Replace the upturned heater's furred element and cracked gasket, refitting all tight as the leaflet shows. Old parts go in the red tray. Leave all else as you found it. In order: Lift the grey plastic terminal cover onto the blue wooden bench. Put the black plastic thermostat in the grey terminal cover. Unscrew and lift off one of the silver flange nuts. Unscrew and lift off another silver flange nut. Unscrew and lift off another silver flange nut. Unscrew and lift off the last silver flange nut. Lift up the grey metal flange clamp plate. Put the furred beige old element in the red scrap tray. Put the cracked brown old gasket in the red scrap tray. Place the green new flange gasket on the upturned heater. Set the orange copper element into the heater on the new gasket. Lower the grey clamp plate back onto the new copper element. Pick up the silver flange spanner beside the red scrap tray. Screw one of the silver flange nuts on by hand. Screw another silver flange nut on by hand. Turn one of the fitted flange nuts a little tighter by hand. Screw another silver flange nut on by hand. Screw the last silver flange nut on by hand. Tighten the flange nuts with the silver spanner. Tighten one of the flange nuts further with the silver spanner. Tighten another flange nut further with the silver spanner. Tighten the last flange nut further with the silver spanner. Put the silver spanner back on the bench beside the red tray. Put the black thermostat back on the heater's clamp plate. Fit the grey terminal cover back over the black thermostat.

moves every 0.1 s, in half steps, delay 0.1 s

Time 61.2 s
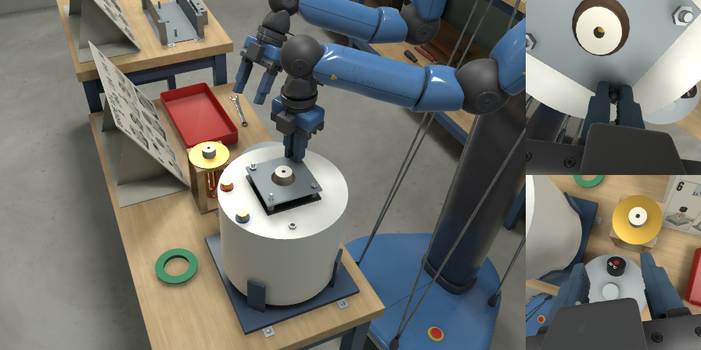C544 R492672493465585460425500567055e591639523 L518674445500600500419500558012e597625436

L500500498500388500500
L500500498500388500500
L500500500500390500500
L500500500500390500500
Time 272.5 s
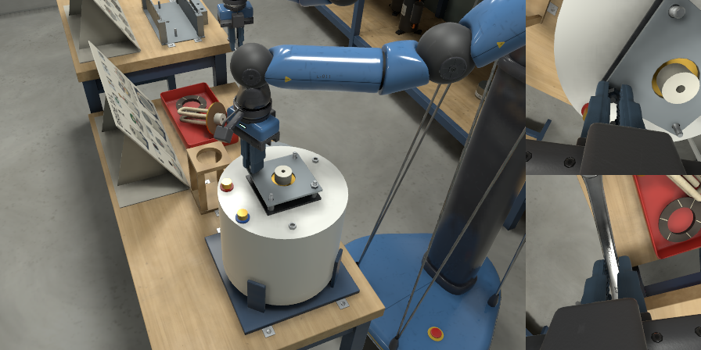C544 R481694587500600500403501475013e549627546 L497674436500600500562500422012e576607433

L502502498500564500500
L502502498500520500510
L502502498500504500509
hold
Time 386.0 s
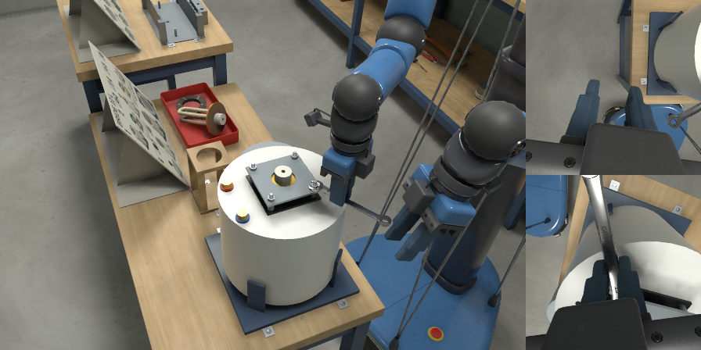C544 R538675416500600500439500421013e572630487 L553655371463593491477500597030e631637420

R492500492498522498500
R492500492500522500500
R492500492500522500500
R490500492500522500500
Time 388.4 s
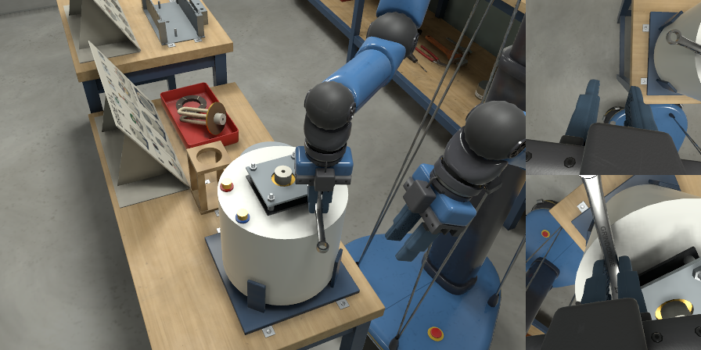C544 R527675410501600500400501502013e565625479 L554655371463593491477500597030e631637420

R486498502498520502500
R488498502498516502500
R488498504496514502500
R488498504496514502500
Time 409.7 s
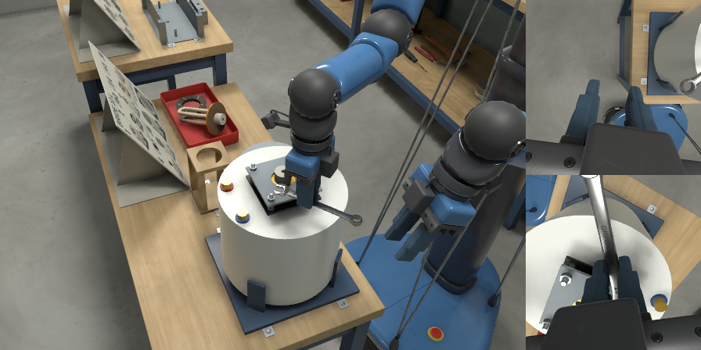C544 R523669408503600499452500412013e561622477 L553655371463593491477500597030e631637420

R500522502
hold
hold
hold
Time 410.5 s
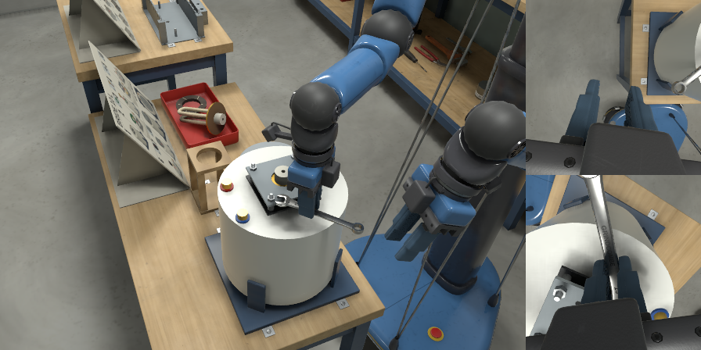C544 R523675408503600498453500412013e562622477 L553655371463593491477500597030e631637420

R494500502
R494500498500504502500
R494500492502510502500
R496500490502514502500
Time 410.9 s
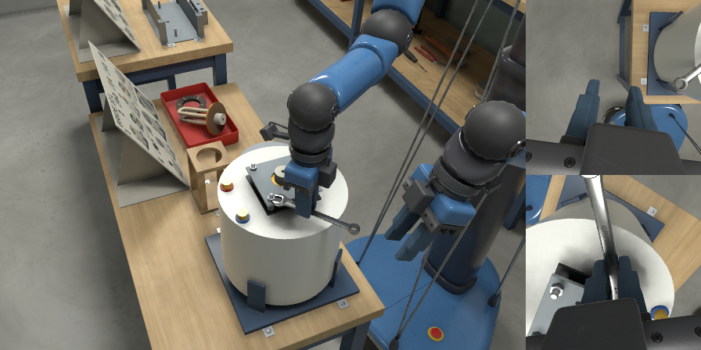C544 R522675408502600499451500413013e561622477 L553655371463593491477500597030e631637420

R494500490502516502500
R494500490502516504500
R494500490500518504500
R492500490498518502500
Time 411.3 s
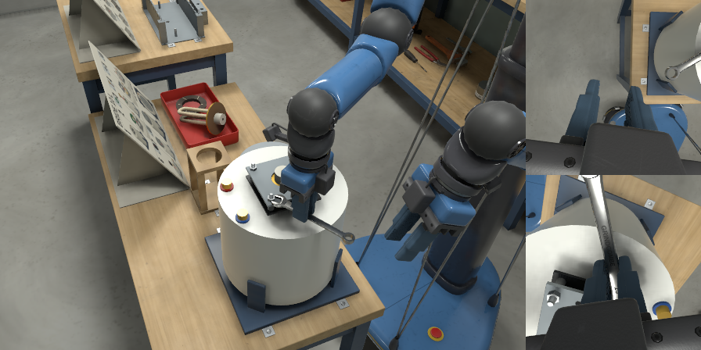C544 R520675406500600501440500420013e561620475 L553655371463593491477500597030e631637420

R492498492498518500500
R490498492500518500500
R490500494500516500500
R490500496500514500500
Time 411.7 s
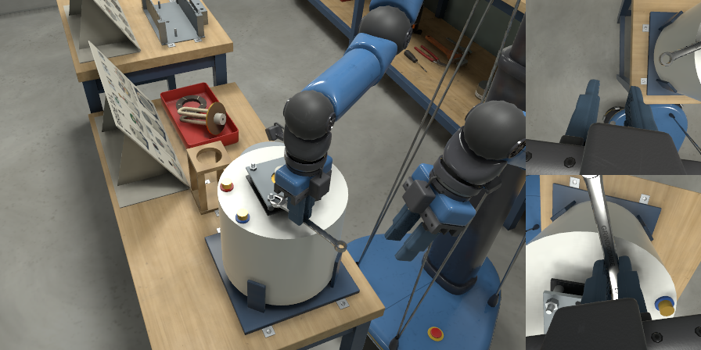C544 R519675404500600500429500430013e559618473 L553655371463593491477500597030e631637420

R490498500498510500500
R488498504498506500500
R490500504500504500500
R492500504
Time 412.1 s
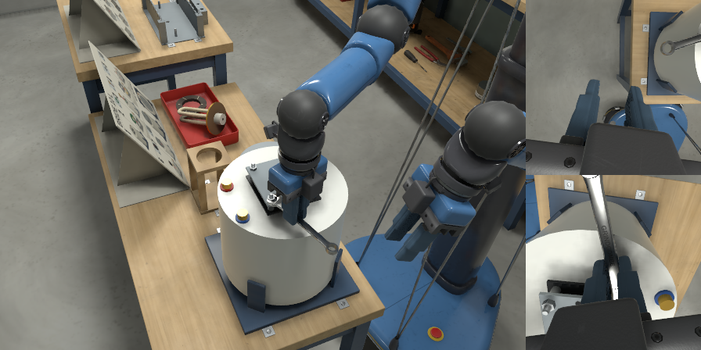C544 R516675404500600500424500435013e558618473 L553655371463593491477500597030e631637420

R496500504
hold
hold
R498500500500504500500
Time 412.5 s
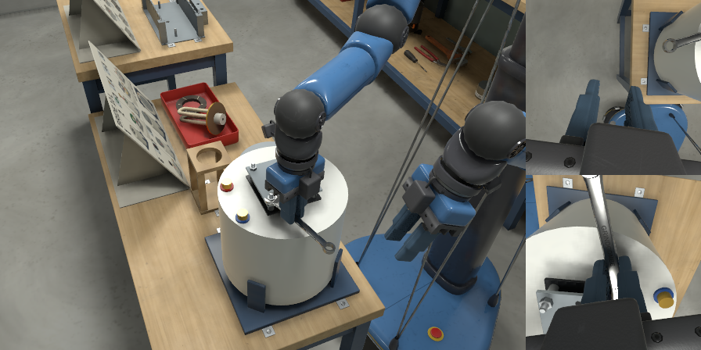C544 R515675405500600500424500435013e557617473 L553655371463593491477500597030e631637420

R496500498500512500500
R492498496500518500500
R492500496500520500500
R490498494498524500500
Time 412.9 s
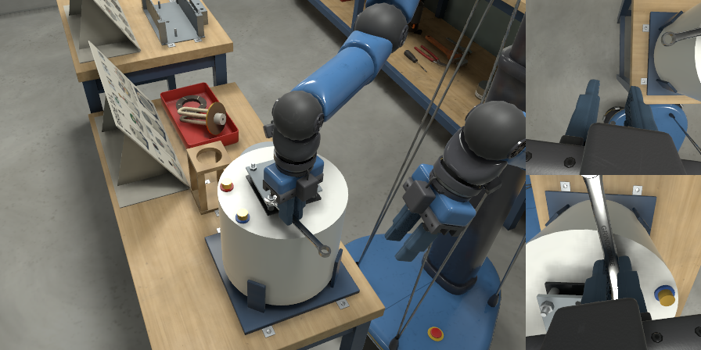C544 R514675404500600501418500442013e557616472 L553655371463593491477500597030e631637420

R490498494498524500500
R488498494498524500500
R488498496498524502500
R488498496498524502500
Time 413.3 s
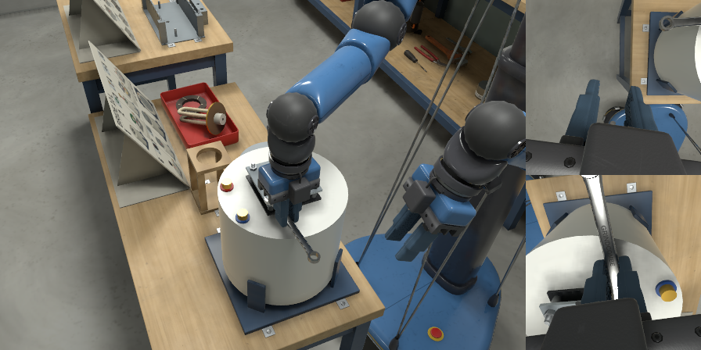C544 R513675403501600500410501456013e555614470 L554655371463593491477500597030e631637420

R488498496500524502500
R486498496500526502500
R486498496500526502500
R486498498500524502500
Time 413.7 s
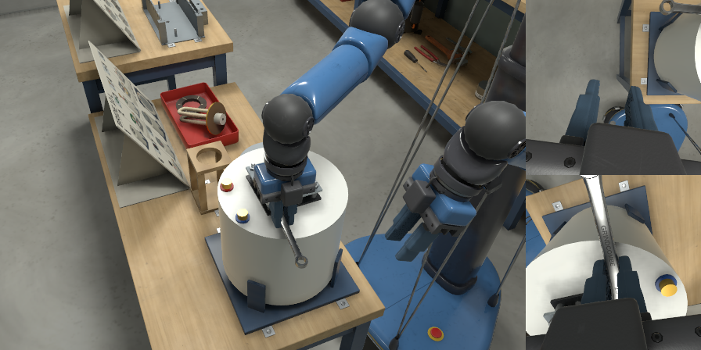C544 R511675402500600500404500471013e554613469 L554655371463593491477500597030e631637420

R486498498500524500500
R484498498500526500500
R484498498498526502500
R484498500498526502500
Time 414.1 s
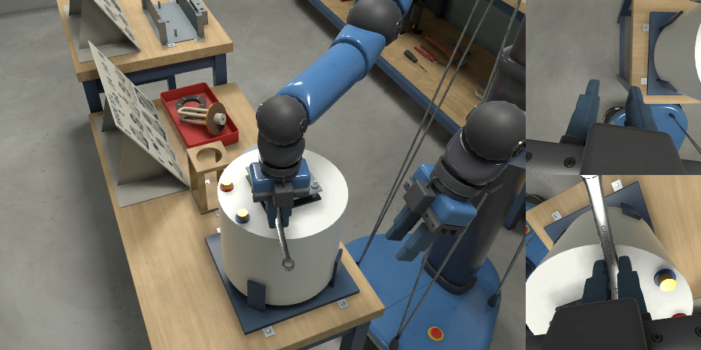C544 R508675401500600500401500486013e552611467 L554655371463593491477500597030e631637420

R484498500500526502500
R484498500500524502500
R488498502500520502500
R488498502500516502500
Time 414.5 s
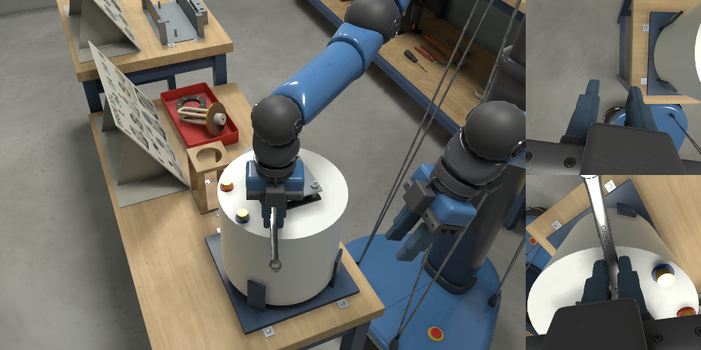C544 R507676401500600500400500500013e551609467 L554655371463593491477500597030e631637420

R490498502500514502500
R490498502500512502500
R490498502500512502500
R490498502500514502500
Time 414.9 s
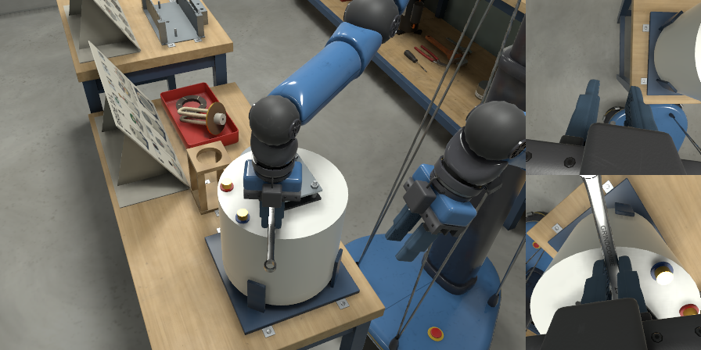C544 R506676401500600500400500505013e550609466 L554655371463593491477500597030e631637420

R488498502500514502500
R490498502500514502500
R488498504498514502500
R488498504500514502500
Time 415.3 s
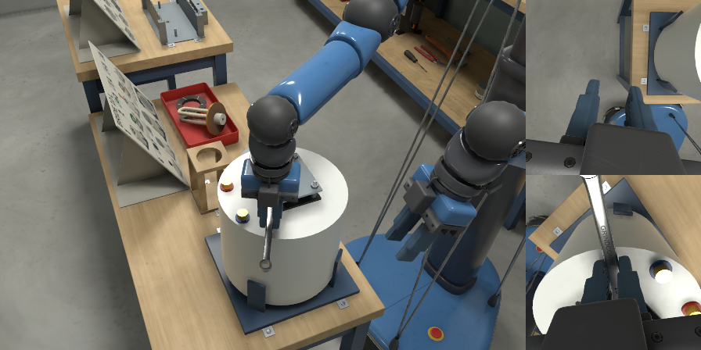C544 R505676401500600500401500511013e550608466 L554655371463593491477500597030e631637420

R490498504500514502500
R490498504500514502500
R488498504500514502500
R488498504500514502500
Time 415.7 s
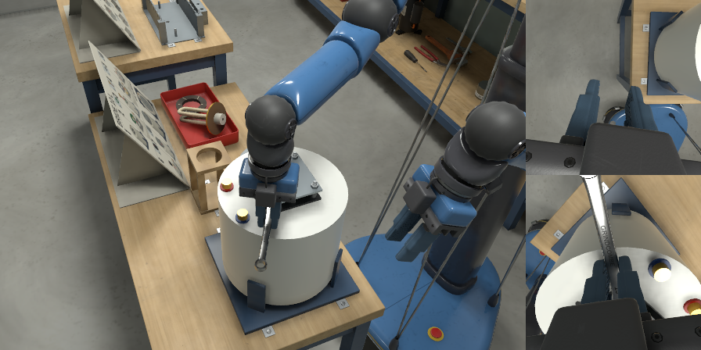C544 R504676401500600500401500516013e549608466 L554655370463593491477500597030e631637420

R488498504500514502500
R488498504500514502500
R488498504500516502500
R488498504500518502500
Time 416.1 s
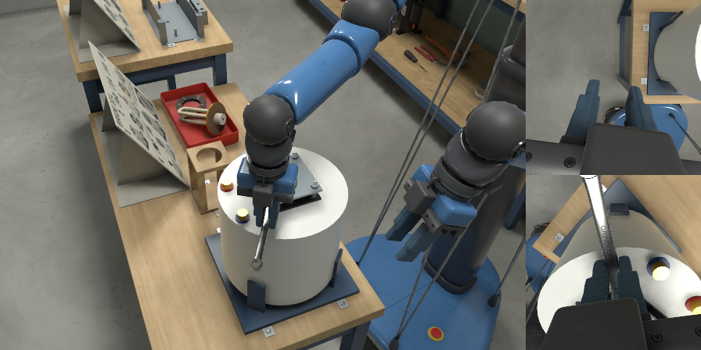C544 R504676401500600500402500521013e549607466 L554655371463593491477500597030e631637420

R484498506500522502500
R482498508500526502500
R482498508500530502500
R482498508500530502500
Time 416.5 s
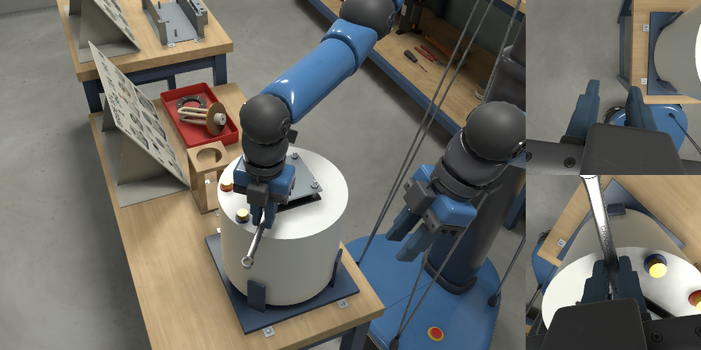C544 R502675401500600500405500532013e548607466 L554655370463593491477500597030e631637420

R482498510500530500500
R482498510500528500500
R484498510500522502500
R488498508500518504500
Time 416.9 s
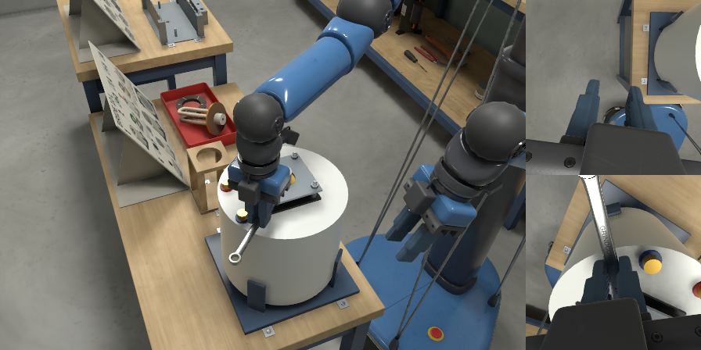C544 R500675402501600500411501545013e547606466 L554655370463593491477500597030e631637420

R488498508500518502500
R488498510500516502500
R488498510502516502500
R488498510502518502500
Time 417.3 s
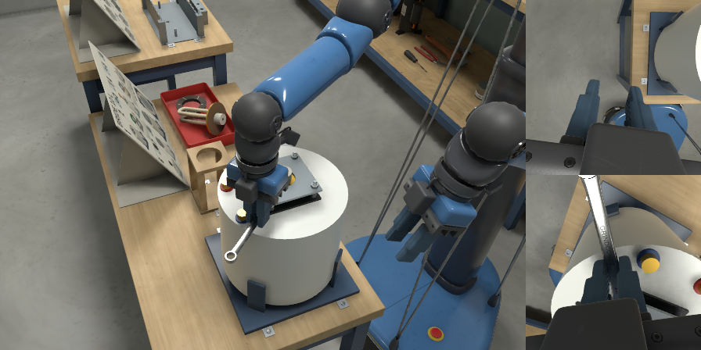C544 R500675402501600499413501550013e546606466 L554655370463593491477500597030e631637420

R488498510502518502500
R488498510502516502500
R488498510502516502500
R488498512502518504500
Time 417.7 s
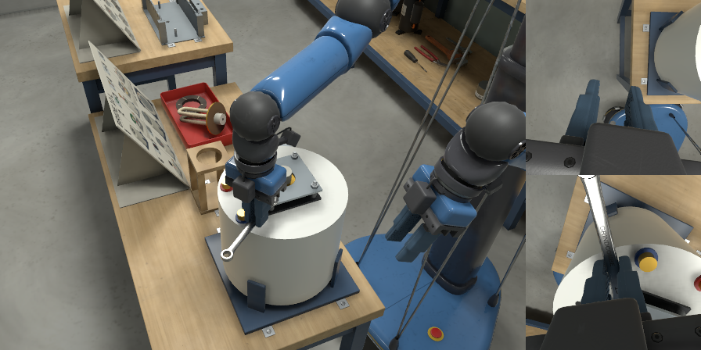C544 R499675402501600499416501554013e546605466 L554655370463593491477500597030e631637420

R488498512502518504500
R486498512502520502500
R484498514502526502500
R484498516502530502500
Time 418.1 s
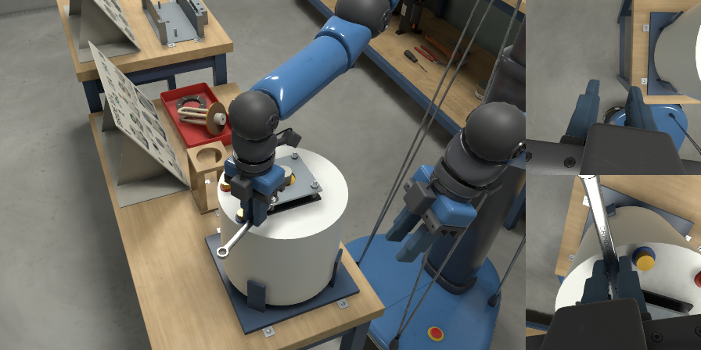C544 R498675403501600499420501560013e546606467 L554655370463593491477500597030e631637420

R484498518502532502500
R484498518502530502500
R486498516502524502500
R488498516502520502500
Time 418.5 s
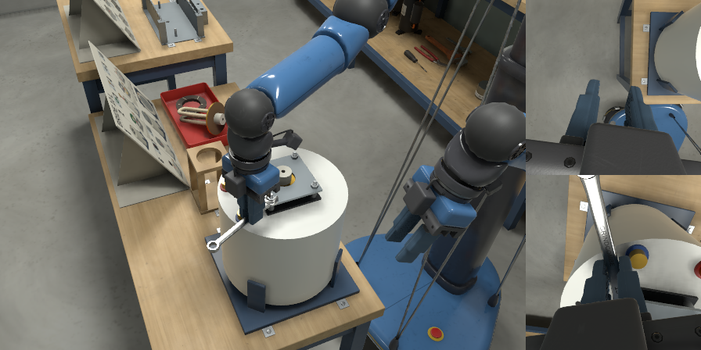C544 R496675404501600499429501571013e545606468 L554655370463593492477500597030e631637420

R490498514502518502500
R490498514502518502500
R490498516502520502500
R490498516502520502500
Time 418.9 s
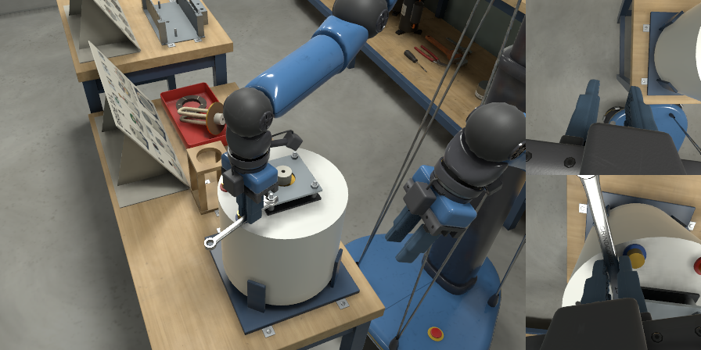C544 R496675405501600499433501574013e545606468 L554655370463593492477500597030e631637420

R490498516502518502500
R490498516502518502500
R490498516502520502500
R490498516502520502500
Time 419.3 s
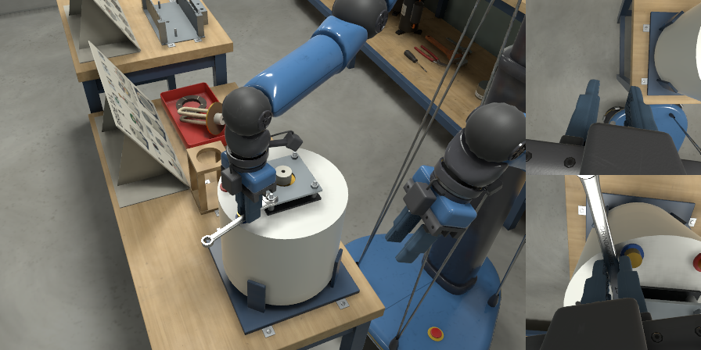C544 R495675405501600499437501578014e545606468 L554655370463593492477500597030e631637420

R490498518502520502500
R490498518502520502500
R490498518502520502500
R490498518504518502500
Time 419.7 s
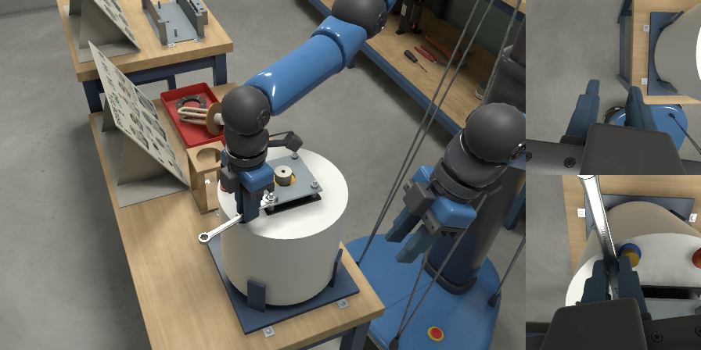C544 R495675406501600499442502581014e545607469 L554655370463593492477500597030e631637420

R490498518504520502500
R490498518504520502500
R490498518502520502500
R500498504500498500500
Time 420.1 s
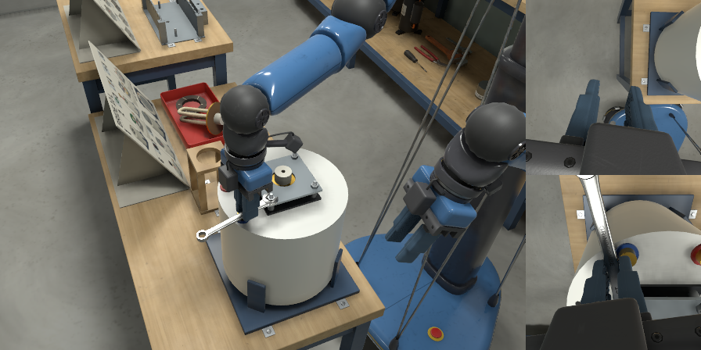C544 R495675406501600499446501584014e544607469 L554655370463593492477500597030e631637420

hold
hold
hold
hold
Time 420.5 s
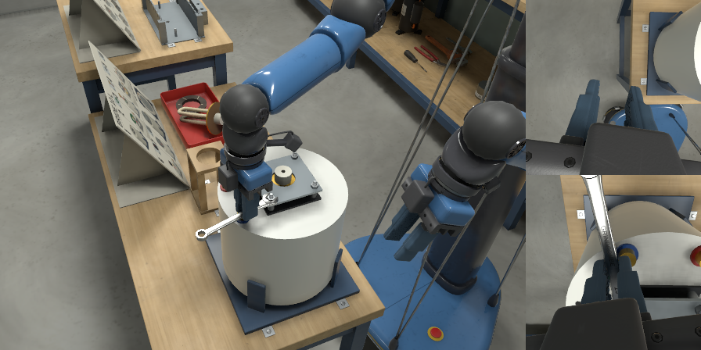C544 R494675406501600498444502583013e544607469 L553655371463593491477500597030e631637420

R502500502502494500500
R506500500504488502500
R504500498
R502500498502496500500
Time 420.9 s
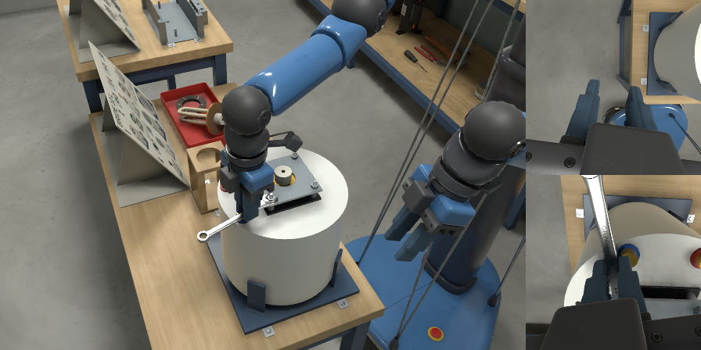C544 R495675406500600500440500580013e545606468 L553655371463593491477500597030e631637420

R498500496
R496498492
hold
hold
